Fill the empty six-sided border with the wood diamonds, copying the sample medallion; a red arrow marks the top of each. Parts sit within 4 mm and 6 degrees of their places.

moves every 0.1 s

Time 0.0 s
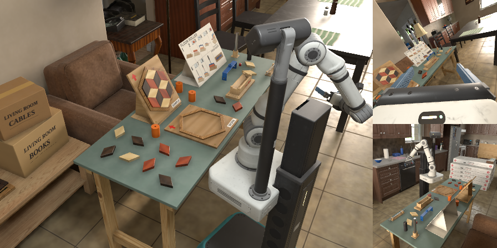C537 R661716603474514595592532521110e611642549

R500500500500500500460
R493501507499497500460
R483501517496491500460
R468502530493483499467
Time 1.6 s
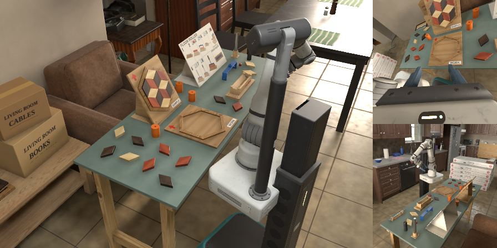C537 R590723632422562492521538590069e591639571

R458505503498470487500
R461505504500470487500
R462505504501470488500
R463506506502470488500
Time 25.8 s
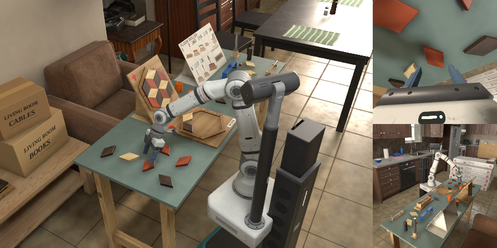C537 R454787562466593483547500412068e551684556

R499505498500499501500
hold
hold
hold
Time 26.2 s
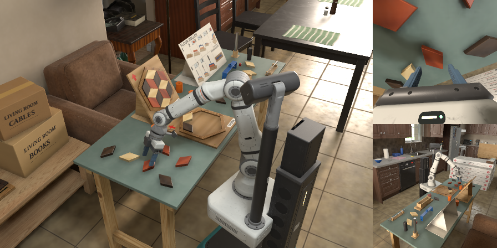C537 R454788561466592482547501412068e550684556

R499506501499499500500
R499512501499499500494
R499515501
R500511500
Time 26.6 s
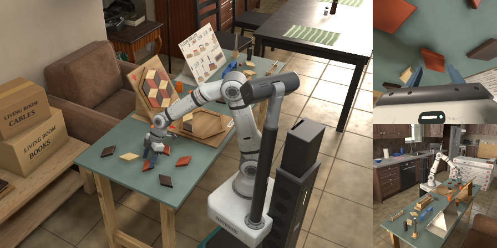C537 R453792561466592481548500412062e548685557

R500507500
R500504500
hold
hold
R501500500500500500478
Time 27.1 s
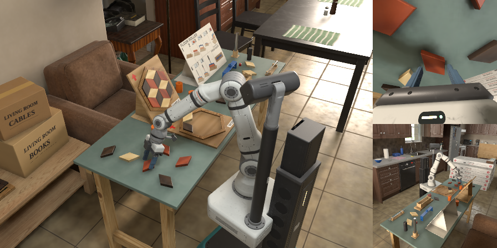C537 R453794561466592481548500412062e547685557

hold
hold
hold
hold
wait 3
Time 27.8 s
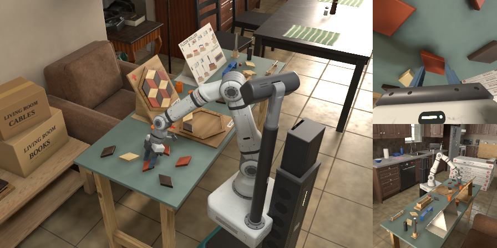C537 R453794561466592481548500412050e547685557

R500494500
R500487501
R504478507500502500500
R510473516500506500500
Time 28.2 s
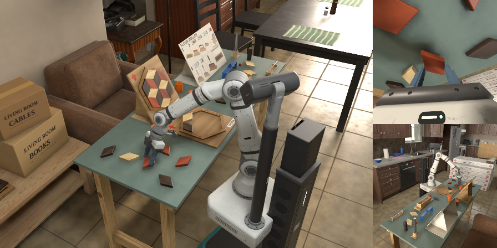C537 R454788563466592482547500412050e550684556

R522476533500512500500
R532484549500517500500
R538491558500521500500
R539495559500522500500
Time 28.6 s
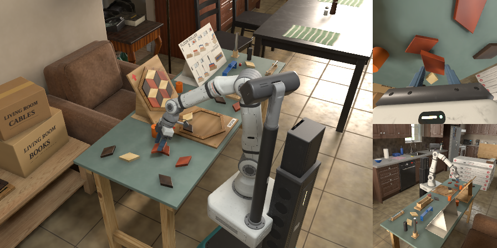C537 R467782583462592490524500403050e561682556

R539497559500522499500
R539499560500521499500
R540500560501521499500
R540500560501522500500
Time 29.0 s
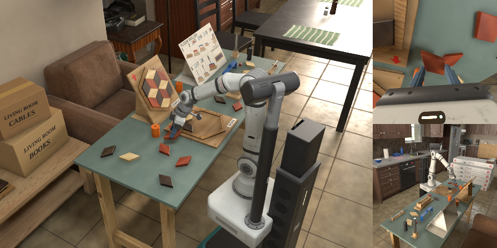C537 R482781607461592501495499400050e568681556

R540500560501522500500
R540501561500522500500
R540502561501522499500
R539504559501521499500
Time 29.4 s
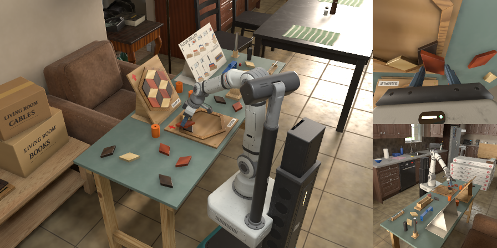C537 R497781631463592513466499406050e569681559

R532505548501517499500
R524507536500513500500
R514508521500508500500
R507508510
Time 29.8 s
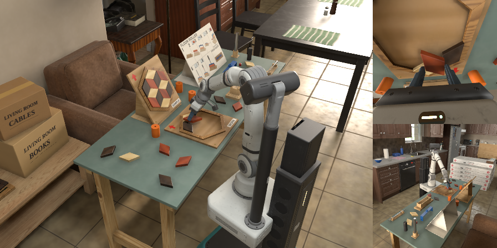C537 R506784644465592518451499413050e567682565

R502506503
hold
hold
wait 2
R499501500501501499500
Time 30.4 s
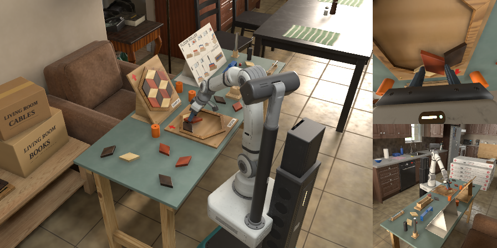C537 R506785645465592519451499413050e566682566

R499503500
R499505499
R500505500
R499505500
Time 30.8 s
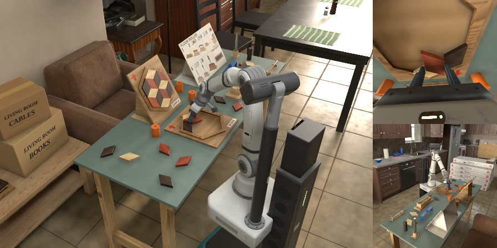C537 R506787644466592520450500413050e566682567

R499505500
R499505500
R499504500
R499504500
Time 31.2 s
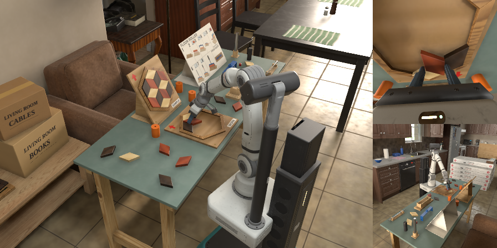C537 R505789645466592520450500413050e565683568

R499503500500500500510
R499502500500500500508
hold
hold
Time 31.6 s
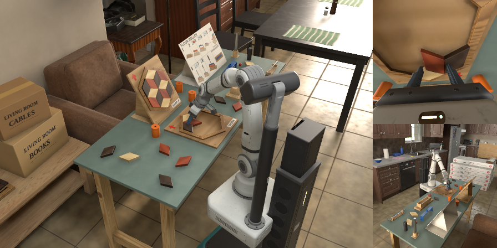C537 R505790645466592520450500413059e565683568

hold
hold
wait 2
R500493500
R499486498500499500510
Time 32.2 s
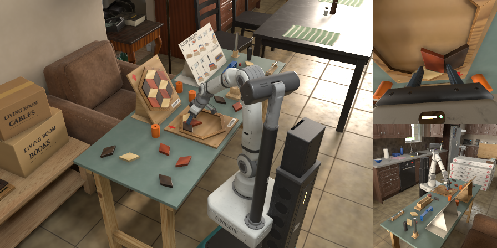C537 R505788645466592520450500413058e565683568

R492482488500496500500
R483484476500492500500
R471489462500486501500
R464494452500482501500
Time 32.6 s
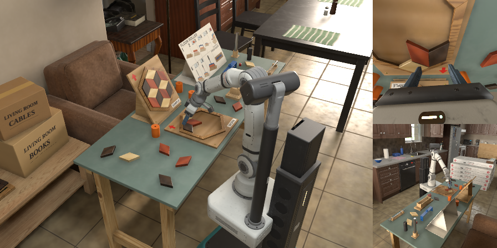C537 R497783633464592515463500407068e567682562

R459497448500480500500
R456498448500479500500
R453499450500479501500
R453500452499480501500
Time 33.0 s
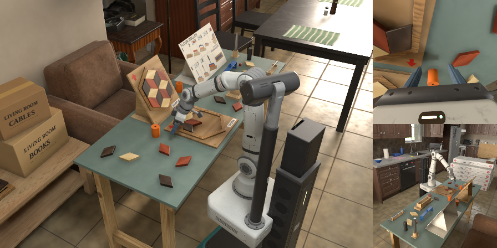C537 R479782612461592505490501400068e566682559

R455500457499481501500
R457500462499482500500
R455500464499482501500
R451501463499481501500
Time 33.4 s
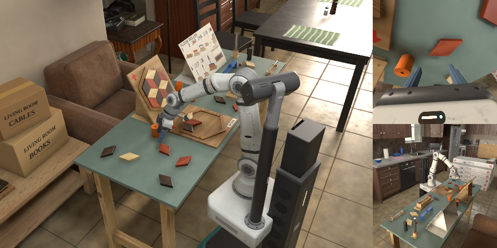C537 R462782596461592494515500401068e558683561

R447502462499480501500
R445502463500480500500
R443504465500480500500
R444505468499480501500
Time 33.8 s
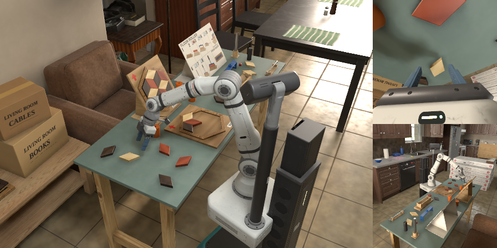C537 R440783581464592484542500409068e542687563

R453508475499484501500
R465509482499488501500
R480510490
R491509497500497501500
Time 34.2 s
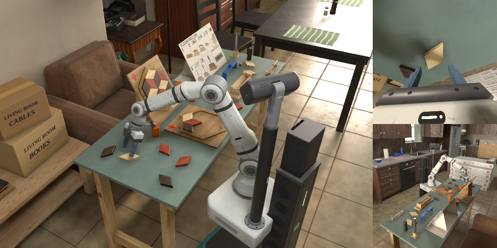C537 R428787574467592478554500416068e529693564

R498506500
hold
hold
hold
R500505499
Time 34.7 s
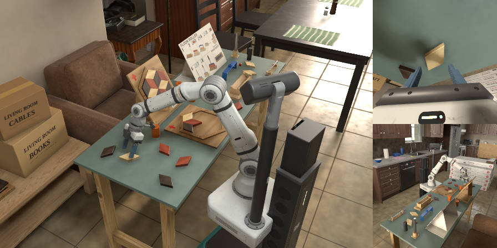C537 R428788575466592478555500417068e528694564

R501511499500500500494
R501513499
R501511500
R500507500
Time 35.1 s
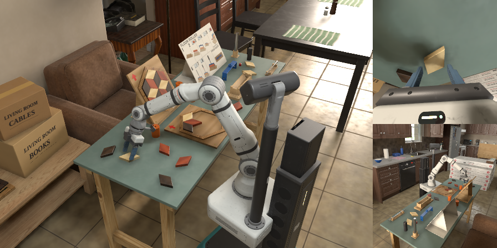C537 R428792574466592478555500417062e526695565

R500504500
hold
hold
R500500500500500500478
hold
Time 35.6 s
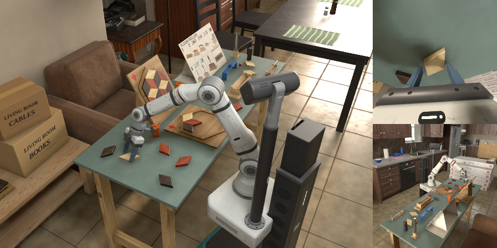C537 R428793574466592478555500417062e526695565

hold
hold
hold
hold
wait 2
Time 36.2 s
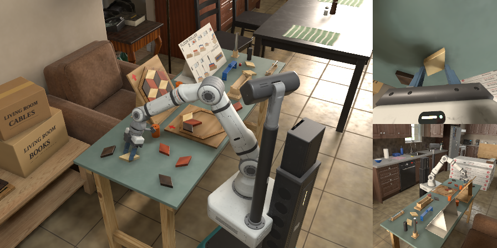C537 R428793574466592478555500417050e526695565

R500494500
R501487500500501500500
R508478502500505500500
R516474505500510500500
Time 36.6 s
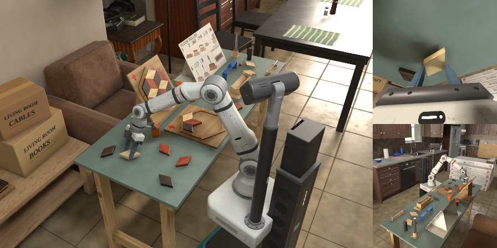C537 R430788575465592480551500414050e529693564

R530478511500519500500
R541485517500526500500
R548491520500530500500
R548494521500530500500
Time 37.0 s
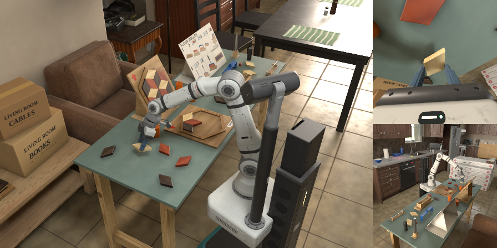C537 R446782582460591493518500402050e545686561

R546497522500530499500
R546498524500531499500
R545498525500531499500
R545498526501531500500
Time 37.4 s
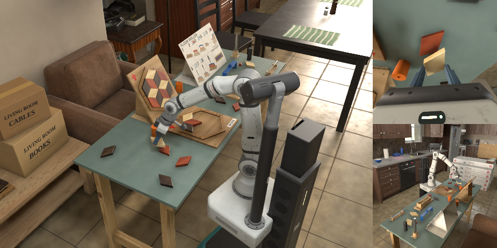C537 R464781592461591509476499403050e560682557

R544499528501531499500
R544499529500531499500
R543500531500531499500
R543500532501531500500
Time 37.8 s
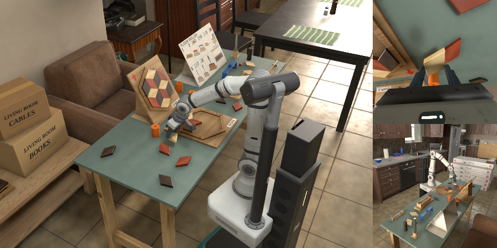C537 R482781604468591525437499422050e571681553

R542500533501531499500
R541500533500531499500
R540500535500531499500
R540501536501531499500
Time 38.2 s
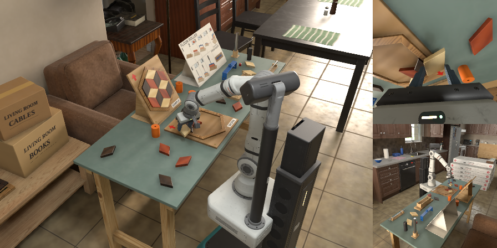C537 R498781618481592535411499455050e575681551

R539502537501531499500
R537503537500530499500
R531504532500525499500
R523505524501519500500
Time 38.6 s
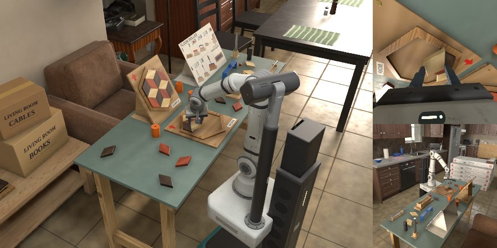C537 R511783631496592540400499492050e572681554

R514506514501511499500
R507507507500505499500
R502505503500502500500
hold
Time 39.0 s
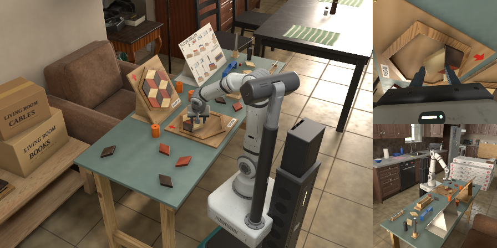C537 R514785634499591540400499499050e570681556

hold
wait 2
R499502501
R499505501499500499500
R499506501
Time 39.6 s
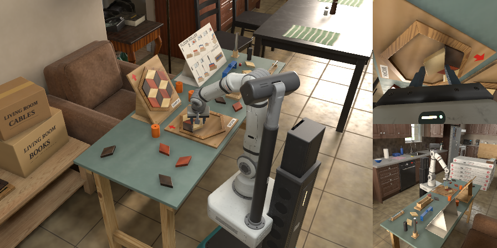C537 R514786634499592540400500499050e569681557

R499505500
R500504500
R499505500
R499505501
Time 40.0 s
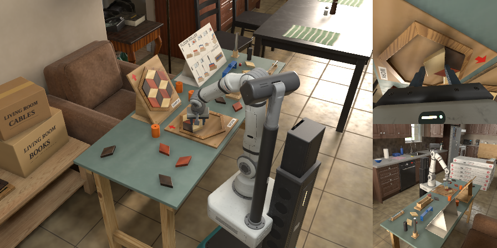C537 R513788634500592540400500499050e568681558

R499505500
R500504500
R499504501500500500510
R499502501500500501508
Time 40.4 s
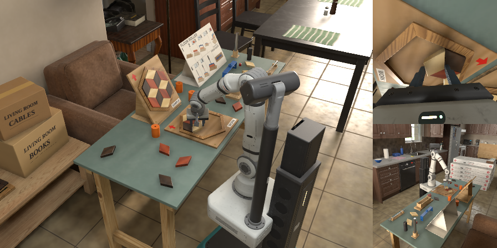C537 R513790635500592540400500499050e567681559

hold
R501500500500500499500
hold
R500500500
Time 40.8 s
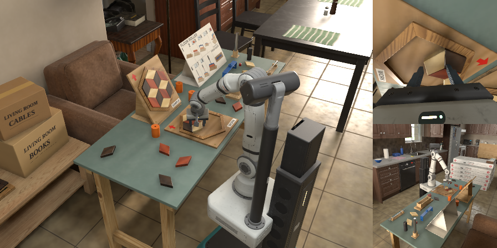C537 R513790635500592540400501499058e567681559

hold
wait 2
R500493500
R498486499500499500510
R491478494500495500500
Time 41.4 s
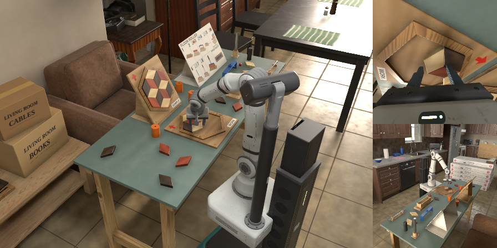C537 R513787635500592540400501499058e568681558

R481477488500490500500
R465480478500482501500
R452487470501475501500
R444493466501470500500
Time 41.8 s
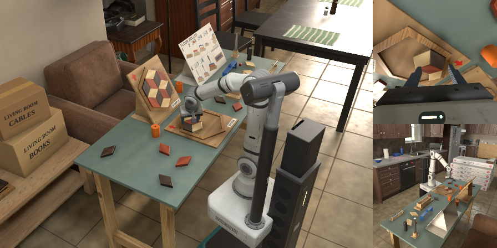C537 R501780626491592539403500477068e571681554

R442496467501469500500
R441498468500469501500
R441499469500470501500
R441499471500470501500
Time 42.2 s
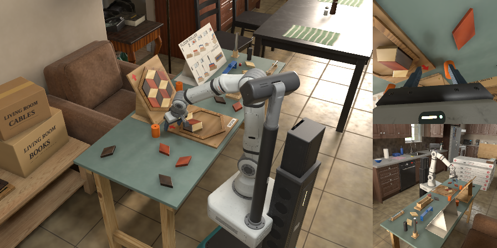C537 R478778613475591533421501439068e565681556

R443499474500471501500
R448499477499473502500
R451500480499475502500
R449501480500475501500
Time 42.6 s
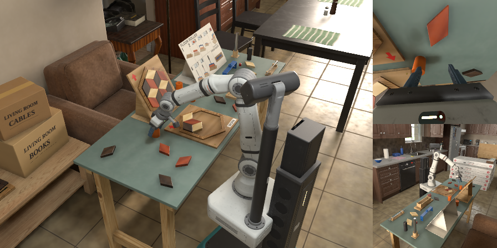C537 R457778603464591521449500414068e555683559

R445501480500473501500
R442501480500471501500
R440501481499470502500
R437503481499470501500
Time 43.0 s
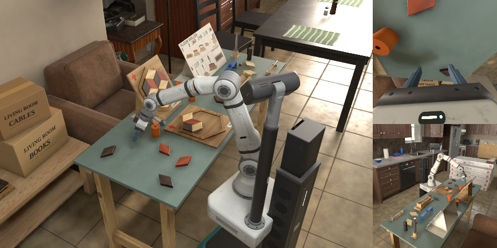C537 R434778594458590506486500401068e539688563

R436504483500470501500
R436506485500470501500
R439509487499471502500
R452515491499477502500
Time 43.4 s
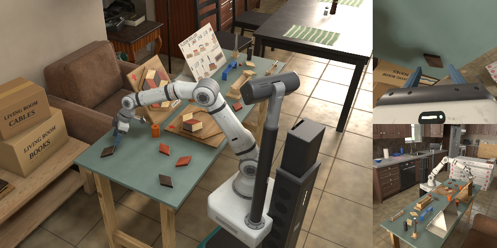C537 R409780587458590488527500404068e518700568

R467518495499484501500
R484516497500492501500
R494512499
R500506500
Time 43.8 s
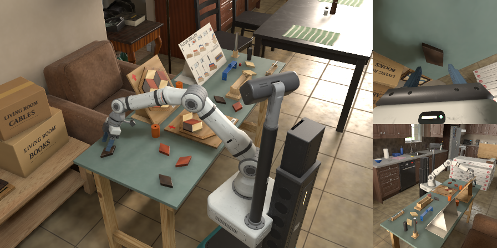C537 R400786585459590482541500409068e509708571

hold
hold
hold
R501506500
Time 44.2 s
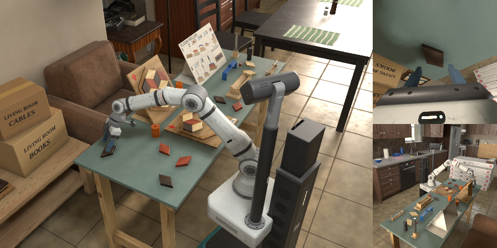C537 R400787585459589482541500409068e509708571

R501513500500500499494
R501515500
R500512500
R500507499
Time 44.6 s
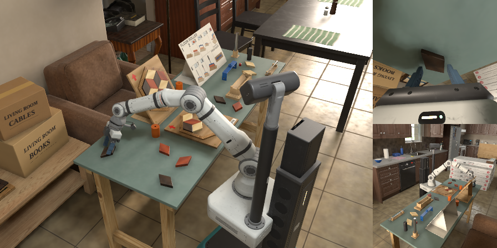C537 R400792585460590482541500409062e508710571

R500504499
hold
hold
R500500500500500500478
hold
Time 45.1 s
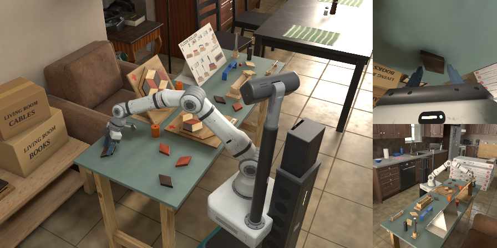C537 R400793585460590482541500409062e508710571

hold
hold
hold
hold
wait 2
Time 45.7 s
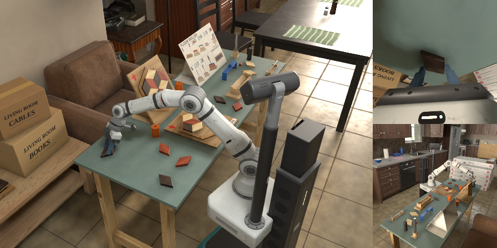C537 R400793585460590482541500409050e508710571

R501494500
R501486501
R502473502500501500500
R506465505500504500500
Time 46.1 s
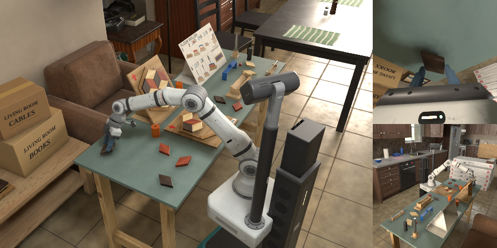C537 R401786586460590482540500408050e509709571

R522461514500512500500
R540464525500520500500
R553473533500526500500
R558484536501529500500
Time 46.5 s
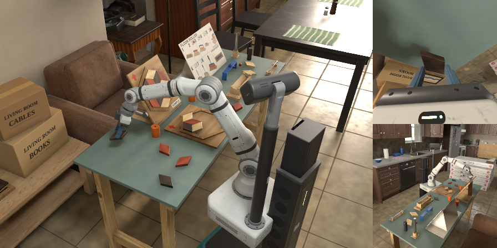C537 R417774596456589494512499401050e524697569

R560492537501530499500
R560494537500530499500
R556496535500528499500
R551498532500526499500
